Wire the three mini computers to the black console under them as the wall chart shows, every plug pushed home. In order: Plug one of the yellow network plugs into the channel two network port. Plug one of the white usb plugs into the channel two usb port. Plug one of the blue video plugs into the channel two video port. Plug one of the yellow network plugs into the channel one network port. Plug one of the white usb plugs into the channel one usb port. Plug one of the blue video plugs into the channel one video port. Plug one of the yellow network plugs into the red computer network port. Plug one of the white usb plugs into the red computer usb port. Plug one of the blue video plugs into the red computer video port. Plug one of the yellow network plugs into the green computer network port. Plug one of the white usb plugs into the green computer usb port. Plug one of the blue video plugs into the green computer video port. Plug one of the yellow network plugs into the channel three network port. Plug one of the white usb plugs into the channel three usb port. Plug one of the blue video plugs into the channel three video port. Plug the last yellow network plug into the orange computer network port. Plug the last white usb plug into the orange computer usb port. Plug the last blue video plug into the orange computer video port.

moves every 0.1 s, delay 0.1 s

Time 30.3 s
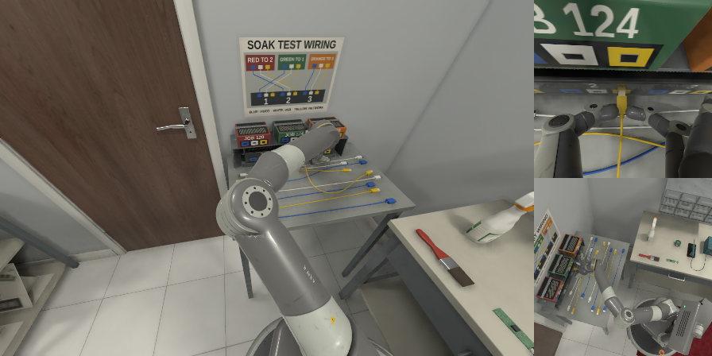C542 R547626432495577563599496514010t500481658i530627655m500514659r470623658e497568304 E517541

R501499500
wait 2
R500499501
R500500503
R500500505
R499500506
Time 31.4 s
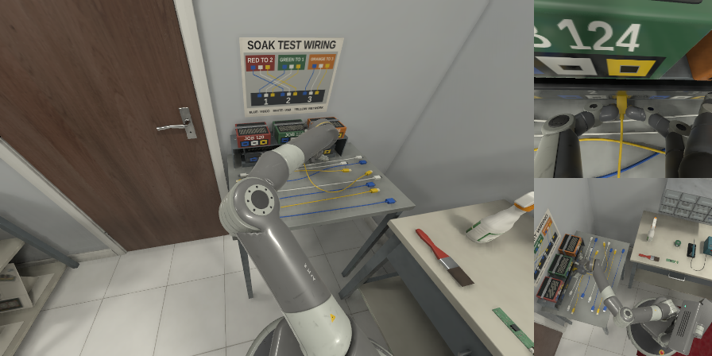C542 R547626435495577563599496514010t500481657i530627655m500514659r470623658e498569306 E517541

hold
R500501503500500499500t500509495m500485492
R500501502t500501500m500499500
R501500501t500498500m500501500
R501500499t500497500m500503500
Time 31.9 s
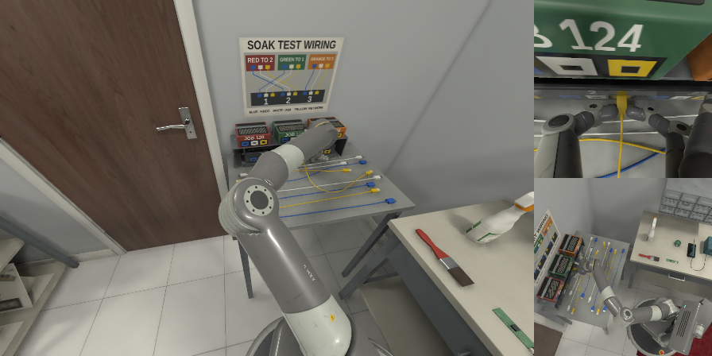C542 R547626434495577563599495514011t500481657i530627655m500515659r470623658e498570305 E517541

R501500498t500496500m500504500
R501500497t500496500m500504500
Rm500504500
Rt500499500i500499501r500501499
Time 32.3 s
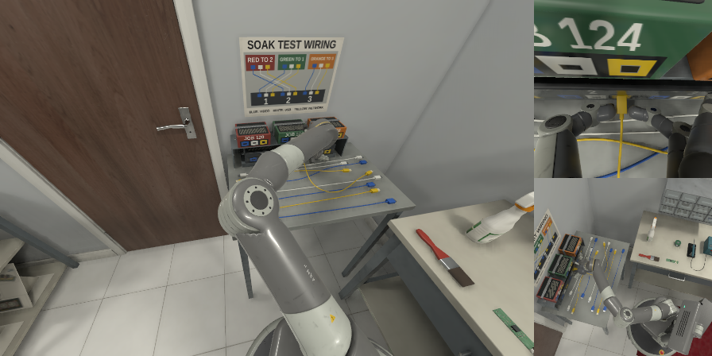C542 R547626434495577563599495514020t500476657i530627655m500519659r470623658e498569305 E517541

hold
Rm500501501
R501499499i500499501
R501497498r500502498
R501495496
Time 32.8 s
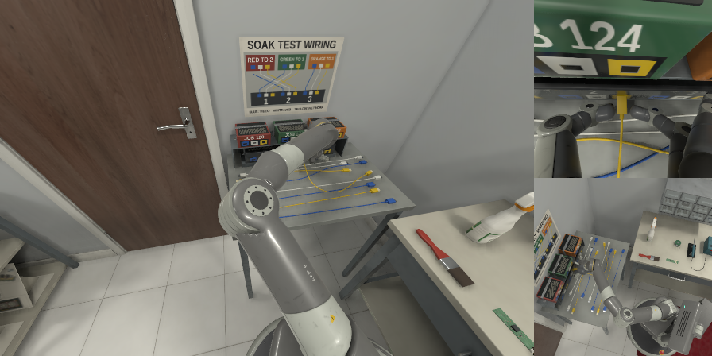C542 R547626434495577563599495514022t500476657i530625656m500521660r470623659e498569305 E517541

R501489493500498500500
R501484490500496501500r500503497
R500478483501493501500e502495497
R497475477500490500500e504489493
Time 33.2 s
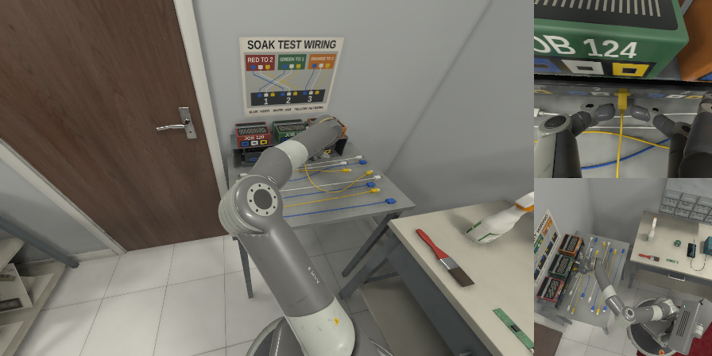C542 R547619430491577563598495520022t500476657i530625657m500521660r470622659e499564301 E517541

R492474473500486501500e509482489
R490474470500483501500
R487475469499483501500
R483476468499482501500
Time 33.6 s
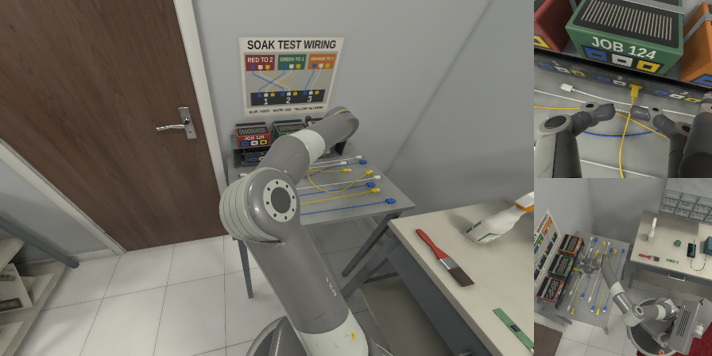C542 R543610419478577560592496539022t500476657i530625657m500521660r470622659e504553293 E517541

R480478468499482501500
R479480468499482501500
R477482469499482501500e509492492
R475484469498482501500e507494494
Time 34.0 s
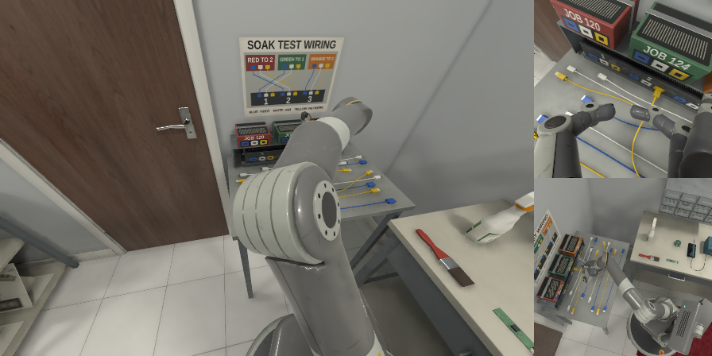C542 R533601405462577552578497562022t500476657i530625657m500521660r470622659e513541281 E517541

R472487469498482501500e506495495
R471490470499482501500e505496496
R470494470499482501500e502499499
R468497471499482501500
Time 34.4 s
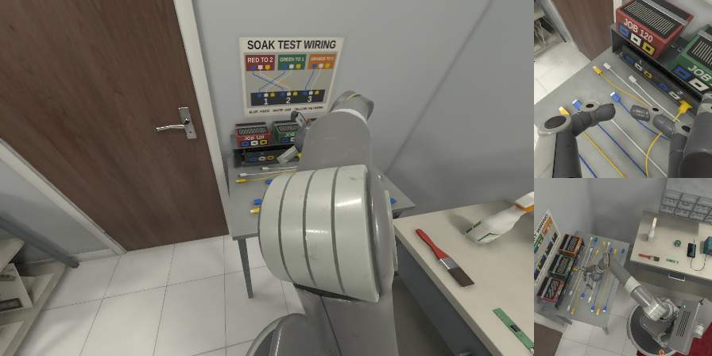C542 R518597391447577537556499583022t500476657i530625657m500521660r470622659e522533270 E517541

R466502473499482501500
R466507475499482500500
R467512477499482500500
R467516480499482501500
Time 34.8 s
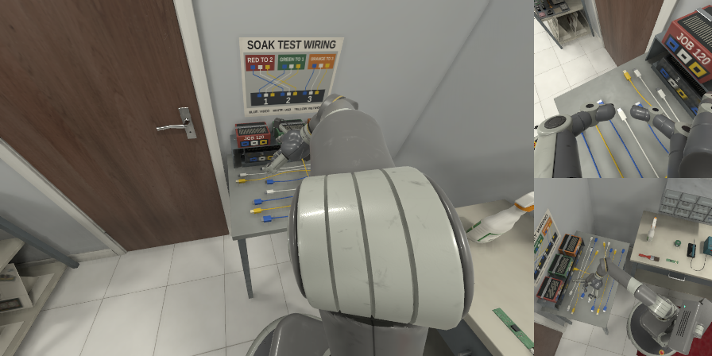C542 R505599382440577522535500594022t500476657i530625657m500521660r470622659e525531267 E517541

R469520483499482501500e475517528
R471524485499483500500
R473528489499483500500
R477530491499483500500
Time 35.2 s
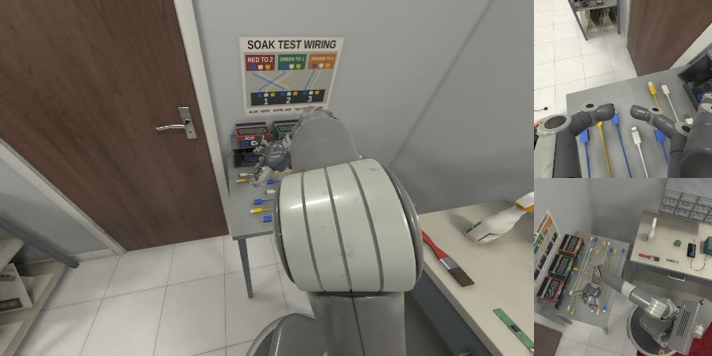C542 R491609375436577504508502600022t500476657i530625657m500521660r470622659e523533271 E517541

R481531494499485500500
R485530495499487501500
R491527496500490501500e477526533
R496523498500493500500
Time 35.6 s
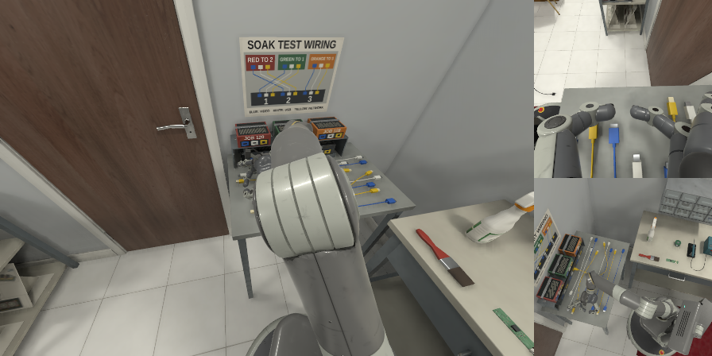C542 R483623372436576488485504599022t500476657i530625657m500521660r470622659e518539282 E517541

R498517498
R500513498500499500500
R501508498
R501503499
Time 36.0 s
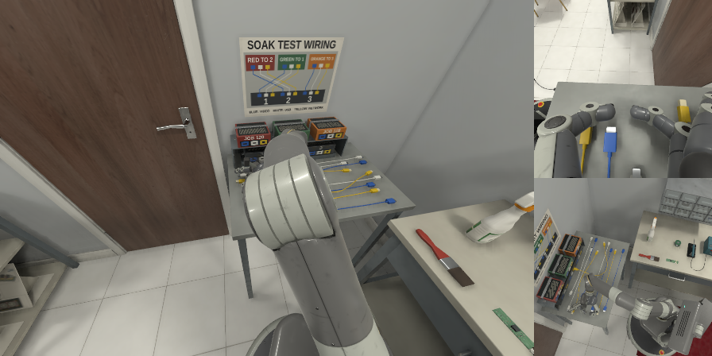C542 R481631372437576484480504598022t500476657i530625657m500521660r470622659e514543287 E517541

R502500496r500504496
R502500491r500505495
R504499481
R506499472r500506494
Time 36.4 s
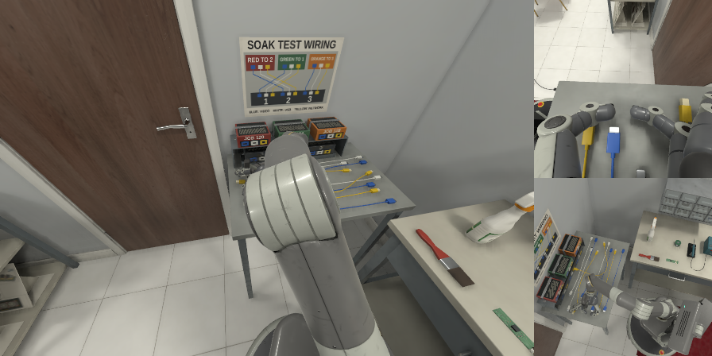C542 R482631370437576484480504598022t500476657i530625657m500521660r470623658e515542285 E517541

R508499466
R508499465r500503497e498495485
R506499472
R504499481r500501499
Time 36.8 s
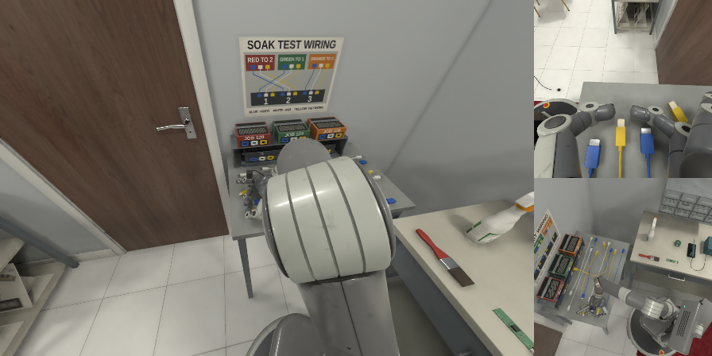C542 R485631356437576485481503598022t500476657i530625657m500521660r470625657e520535275 E517541

R503499491
hold
R501500498
hold
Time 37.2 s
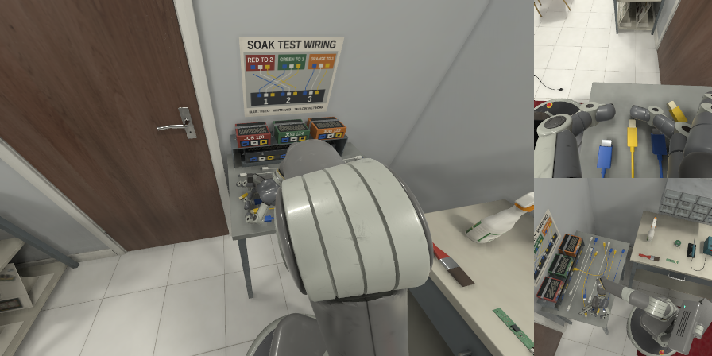C542 R485631352437576485481504598022t500476657i530625657m500521660r470624657e523533271 E517541

hold
R500498499t500498501m500502500
R500495499
R500490500
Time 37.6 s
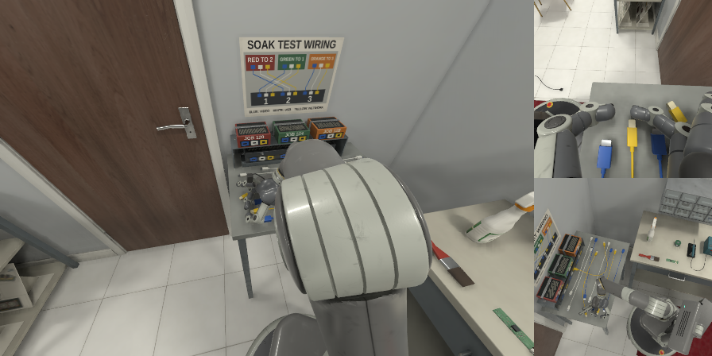C542 R485630352437576484480504598023t500476658i530625657m500522660r470624657e523533271 E517541

R500485503t500499500
R500483509
R499483516
R497486523
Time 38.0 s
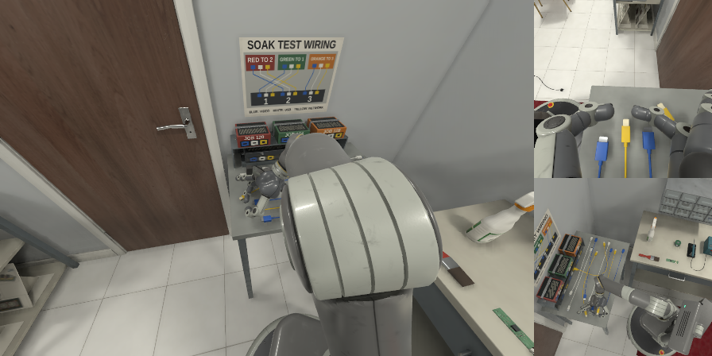C542 R485624356437576484480504598025t500475658i530625657m500523660r470624658e524533271 E517541

R496490528e472524536
R496495531e472528540
R496499532e476530542
R497503530
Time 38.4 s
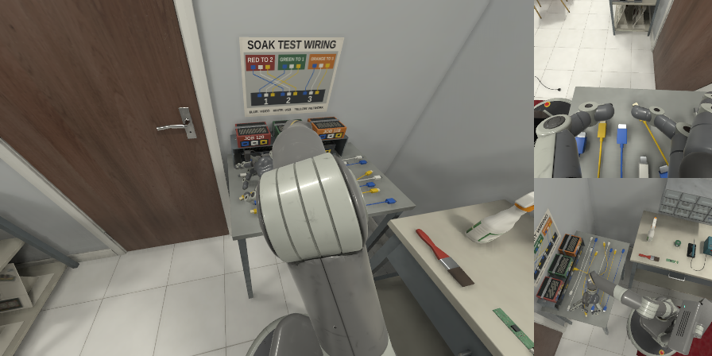C542 R483620370438576484480504598026t500474658i530625657m500523660r470624658e519538280 E517541

R497505527
R498507520
R499508513
R499506506
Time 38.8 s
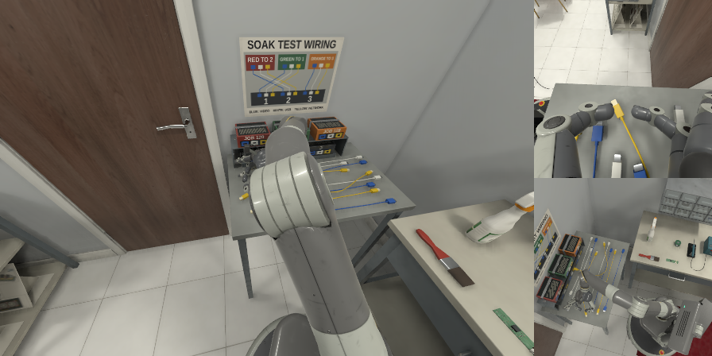C542 R482623381438576483480505598026t500474658i530625657m500523660r470624658e515546292 E517541

R500503502
R501501499
hold
hold
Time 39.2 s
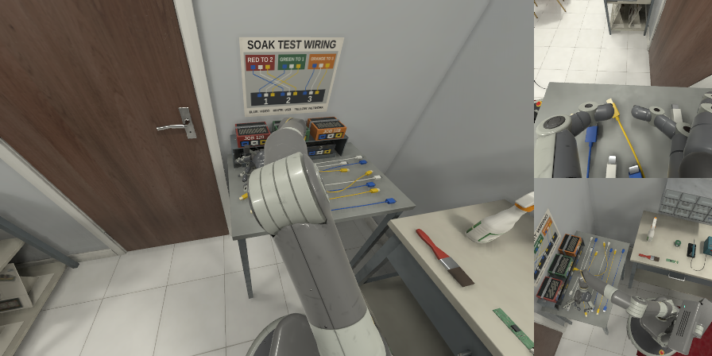C542 R481624382437576484480504598026t500474658i530625657m500523660r470624658e515547294 E517541

hold
R501503499
R501508499501500499500
R501513499
R501514499
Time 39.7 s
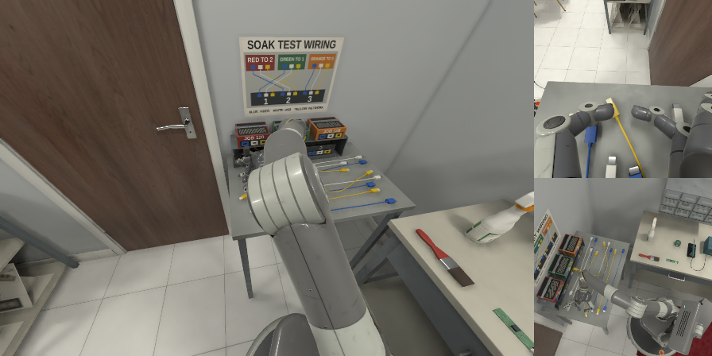C542 R481626382438577484480504598026t500474658i530625657m500523660r470624658e514547294 E517541

R501510499
R501506498
R501502496e488515511
R502500494
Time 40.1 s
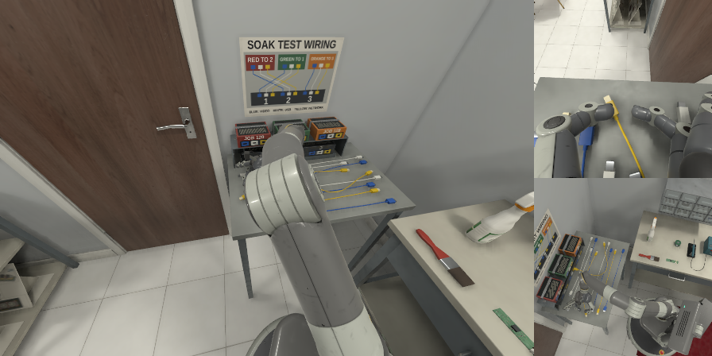C542 R481631382438577485480504598026t500474658i530625657m500523660r470624658e514549295 E517541

R503500487
R505499480
R506499473
R507499470
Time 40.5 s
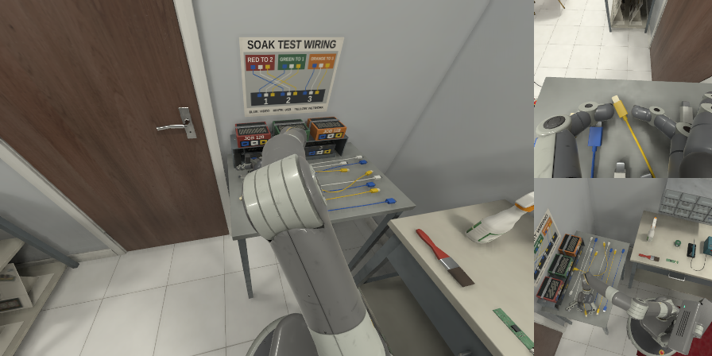C542 R482631377438577485481503598026t500474658i530625657m500523660r470624658e513546291 E517541

R507499469
R507499471e494498491
R505499478
R503500486
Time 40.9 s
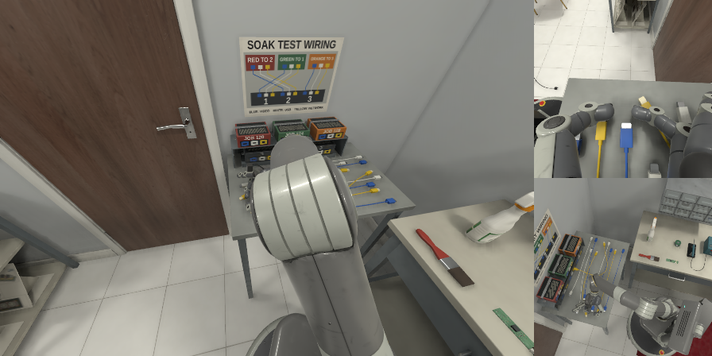C542 R485631364437577485481503598026t500474658i530625657m500523660r470624658e517539280 E517541

R502500493
Rr500501499
R501500499500500500500r500502498
hold
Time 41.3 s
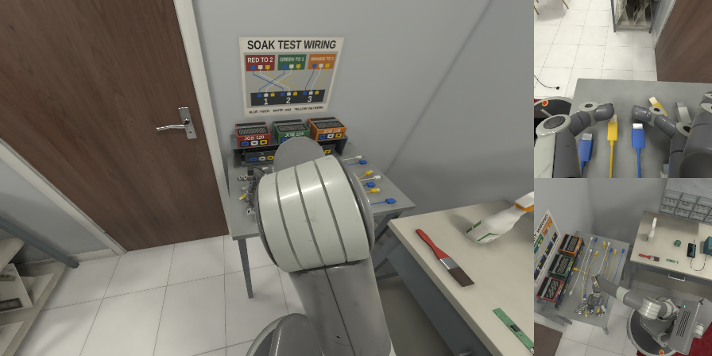C542 R486631361438577485481503598026t500474658i530625657m500523660r470624658e518537277 E517541

R501499498t500498500m500502500r500502498
R501497498
R501495499
R501491502501499500500
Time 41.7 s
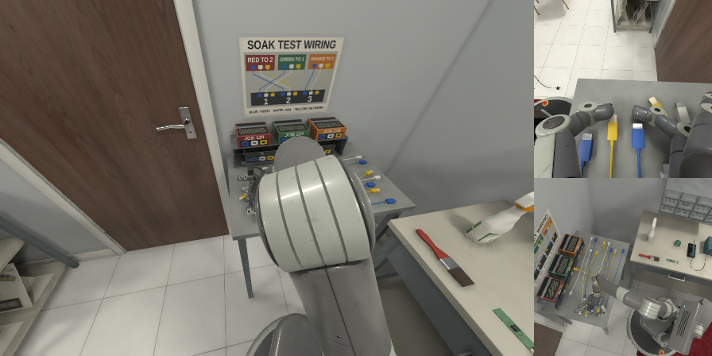C542 R486631361437577485481503598028t500473658i530625657m500524660r470624658e518537277 E517541

R501486505501498500500r500502498
R501483511502495501500
R502484518503493501500
R503489526503491501500
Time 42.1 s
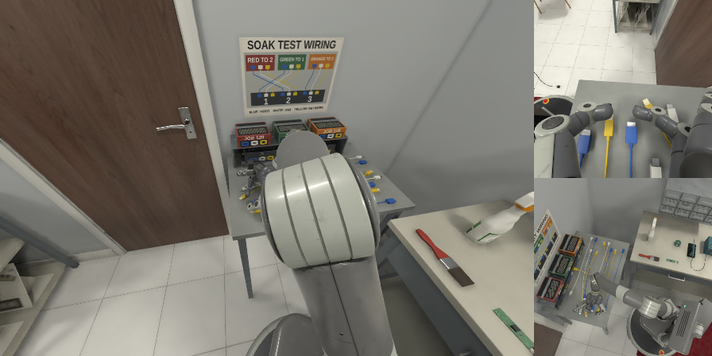C542 R486625364438577484477502597029t500473658i530625657m500525660r470623658e520537279 E517541

R503494532503489501500e487532550
R504499534504489502500e490537553
R504503534504489502500e496539553
R504507531504490502500e499540551
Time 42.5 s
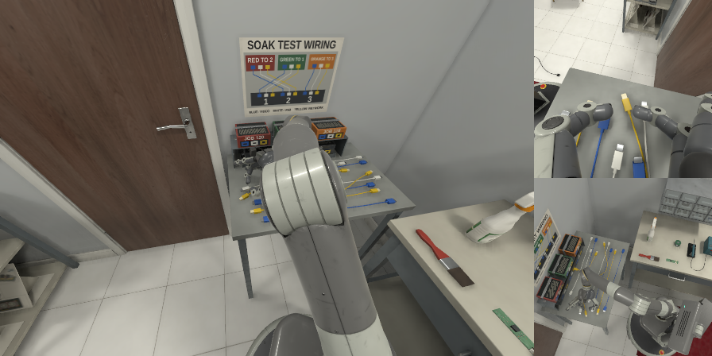C542 R487622378440577478461497592029t500473658i530625657m500525660r470623659e519545293 E517541

R504510527504491503500e501539546
R503511519503493502500
R503510512502495501500
R501507506502497501500
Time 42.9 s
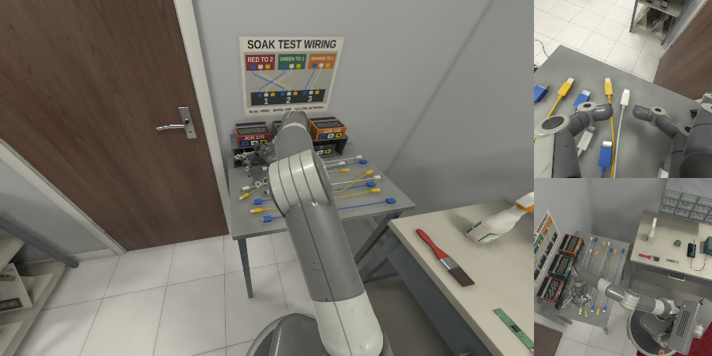C542 R488626391442576472447491584029t500473658i530625657m500525660r470623659e522557310 E517541

R501504502
R501502499501500501500
hold
hold
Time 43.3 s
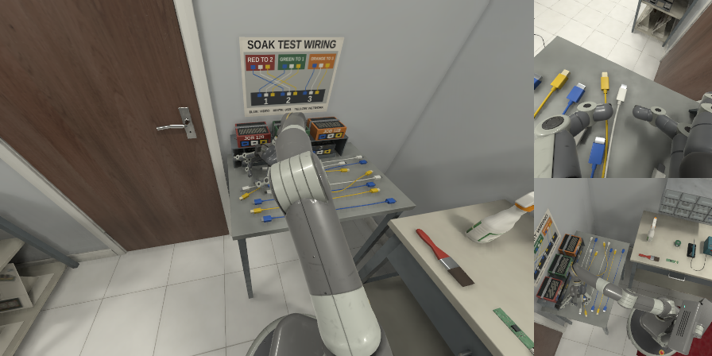C542 R489627393442576471445489583029t500473658i530625657m500525660r470623659e523558311 E517541

hold
R500501497500503500500t500501500m500499499r500502498
R499503496500506500500t500503499i500499501m500496498r500501499
R497505495501511499500t500501500i500499500m500499500r500502498
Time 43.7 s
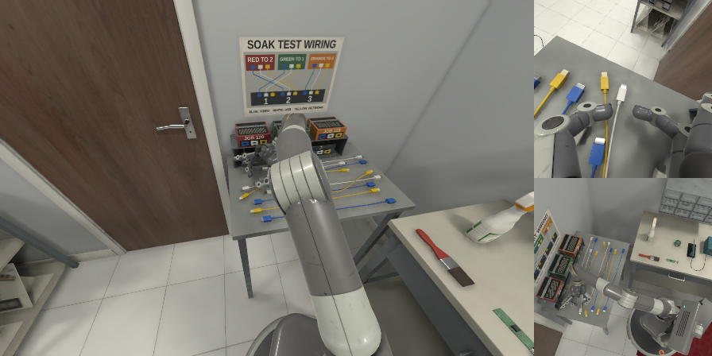C542 R488628392441576472447489584029t500473658i530625657m500525660r470623659e522557310 E517541

R496508494501515499500t500503499i500498501m500495498r500501499
R497510493500514500500t500500501i500501499m500501501r500503497
R498511495500511500500i500503497
R500510497i500503497r500504496e484513506
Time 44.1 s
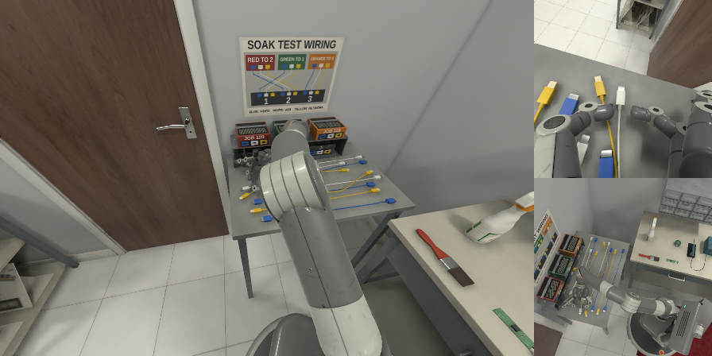C542 R486631391437576484464490593024t500475657i530620661m500521659r470622660e518553303 E517541

R500507497501502500500i500505496
R498504498i500503497r500504496
R497501497
R494501496i500505496
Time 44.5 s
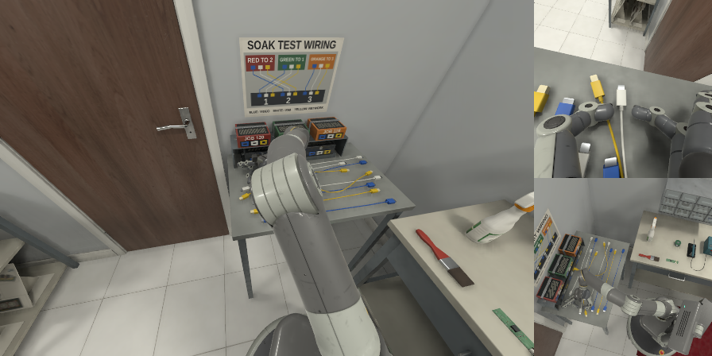C542 R485635390436576488469489595026t500474658i530621660m500523660r470622660e515553301 E517541

R492501495i500503497
R495503496
R499505498i500505496
R501505499i500505496
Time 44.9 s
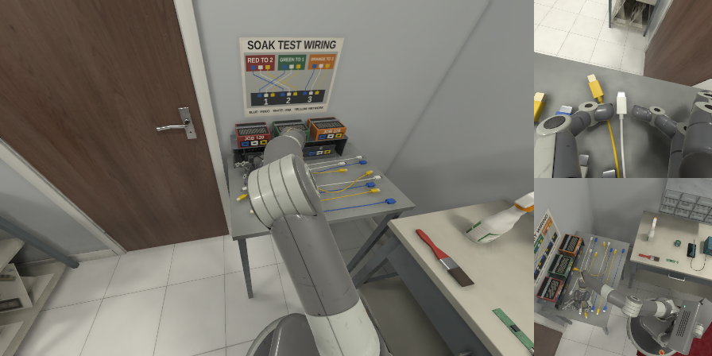C542 R483636389436576488469489595026t500474658i530619662m500524660r470622660e514552300 E517541

R502505499r500506495
Ri500503497
Rr500506494
Rr500499500
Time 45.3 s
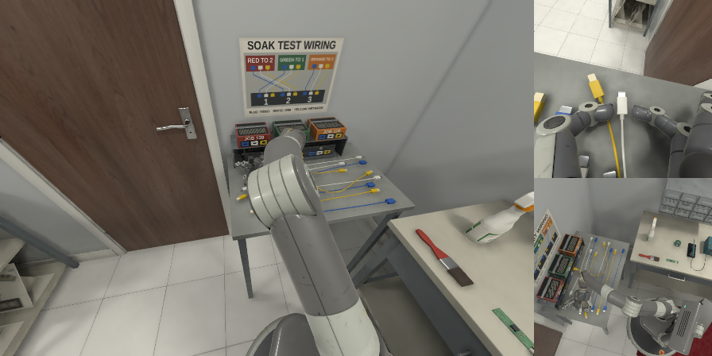C542 R482636389436576488469489595026t500475657i530624658m500524660r470625656e514553301 E517541

Rr500498502
Rt500503501m500496500
Rt500504501m500495500
Rm500495500
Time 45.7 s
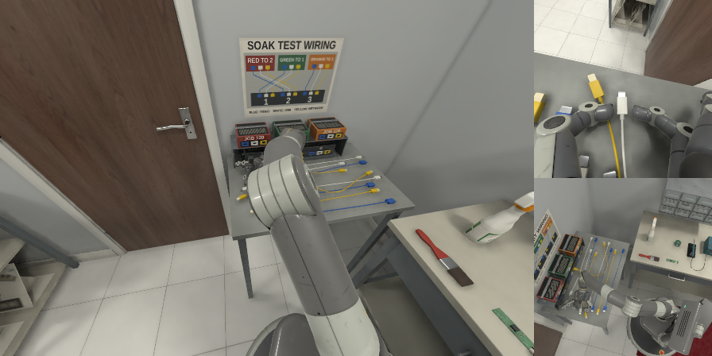C542 R483636389436576488469490595025t500475657i530625657m500523660r470626656e514553301 E517541

Rt500498501m500495500
Rm500495500
Rm500495500
Rt500498501m500495500
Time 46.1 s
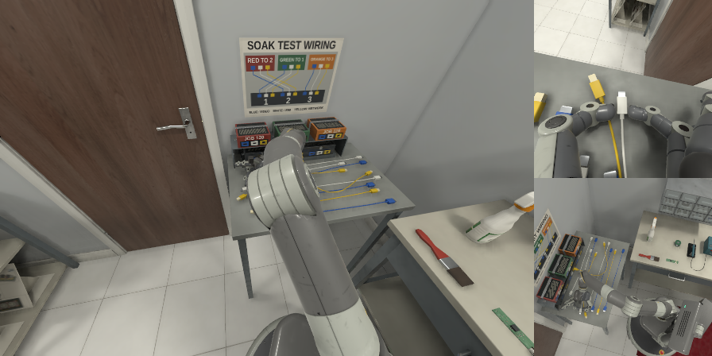C542 R483636389436576488469490595017t500476657i530625657m500517660r470625657e514553301 E517541

Rm500495500
Rt500501501m500499500
Rt500508497i500496503m500489493r500497503
Rt500516493i500493506m500478485r500494506
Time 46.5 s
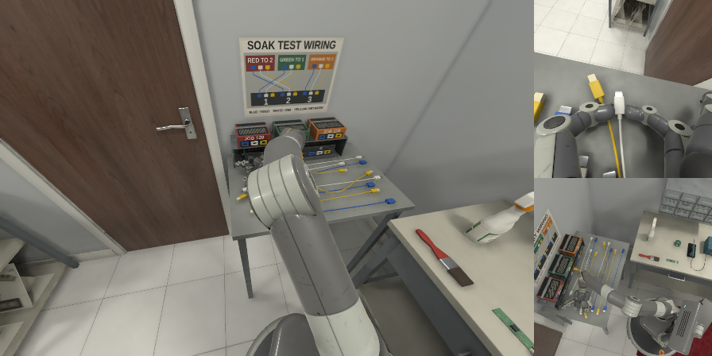C542 R482636389436576488469490595014t500476657i530625657m500513661r470625657e514553301 E517541

Rt500520490i500492506m500472479r500493506
Ri500492506m500473481r500492507
Rt500520490i500492506r500492506
Ri500492505m500472480
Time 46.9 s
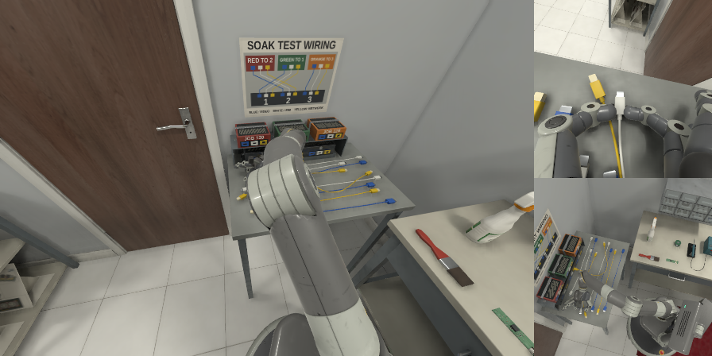C542 R483636389436576488469489595010t500478657i530616664m500511659r470622660e514552300 E517541

Rt500520489i500492505m500471480r500492506
Ri500492505r500492506
Rt500520489i500507495r500507494
Ri500516489m500471479r500513488
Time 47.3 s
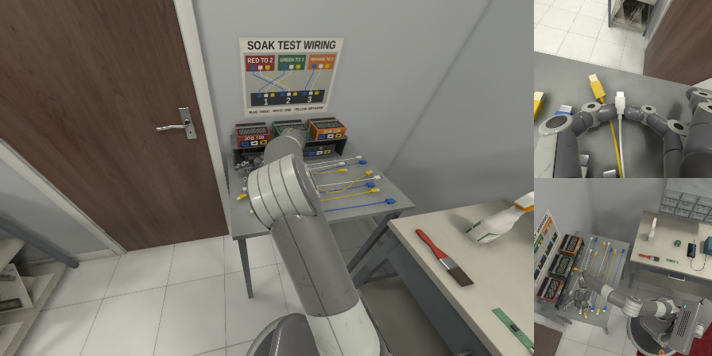C542 R483636389436576489469488594010t500478658i530607670m500511660r470619662e514552300 E517541

Rr500515486
Ri500511491r500506494
Ri500506494r500498502
Rr500495506
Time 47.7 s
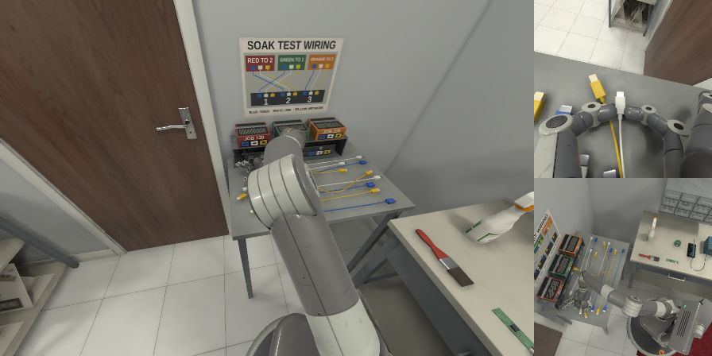C542 R483636389436576488469489595010t500479658i530622659m500511660r470632650e514552300 E517541

Rr500495505
hold
hold
hold
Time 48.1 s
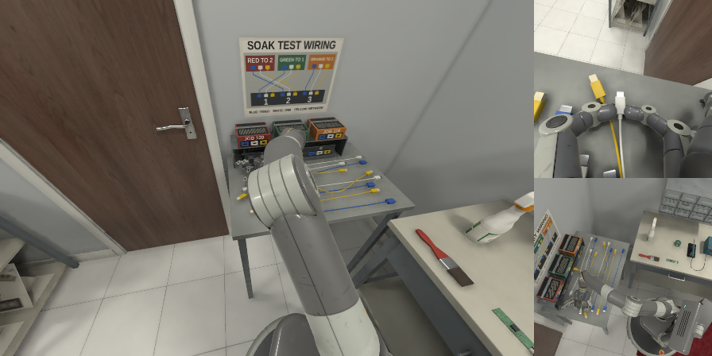C542 R483636389436576488469489595010t500479658i530626655m500511660r470625657e514553301 E517541

R501503499
R501500499
R502493499500503500500
R504486499500506500500
R508480498500509500500
